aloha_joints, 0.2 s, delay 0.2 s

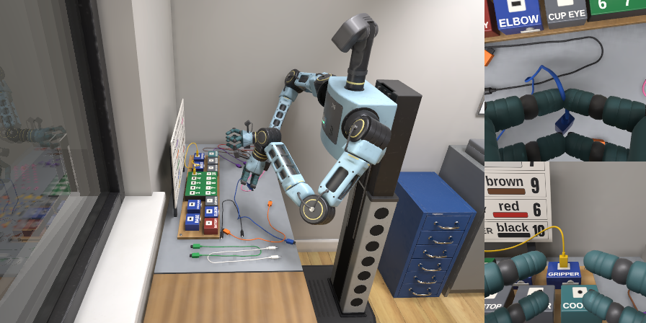R joints 67 77 -125 114 -61 -65 -130, 494 -353 133, 100 -2 -6, -2 -100 2, 25, tips 19 -21 109, 19 21 109, -19 21 109, -19 -21 109. L joints 28 18 -48 121 -157 108 -41, 419 44 131, 32 -9 -94, -14 -99 4, 0, tips 19 4 110, 19 -7 110, -19 -6 104, -19 6 105. Torso joints 739. Base. Camera 524 1174 854, -7 -87 -48, -100 6 4
[0.482, 0.308, -0.839, 2.104, -2.746, 1.883, -0.707, 0.00, 0.019, 0.004, 0.110, 0.019, -0.007, 0.110, -0.019, -0.006, 0.104, -0.019, 0.006, 0.105, 1.177, 1.342, -2.176, 1.990, -1.061, -1.135, -2.274, 0.23, 0.019, -0.021, 0.109, 0.019, 0.021, 0.109, -0.019, 0.021, 0.109, -0.019, -0.021, 0.109, 0.739, 0.000, 0.000, 0.000]

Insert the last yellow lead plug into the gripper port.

[0.654, 0.142, -0.999, 1.789, -2.585, 1.929, -0.380, 0.00, 0.019, -0.004, 0.103, 0.019, 0.005, 0.100, -0.019, -0.003, 0.103, -0.019, 0.003, 0.103, 1.177, 1.342, -2.176, 1.990, -1.063, -1.135, -2.273, 0.23, 0.019, -0.021, 0.109, 0.019, 0.021, 0.109, -0.019, 0.022, 0.109, -0.019, -0.022, 0.109, 0.739, 0.000, 0.000, 0.000]
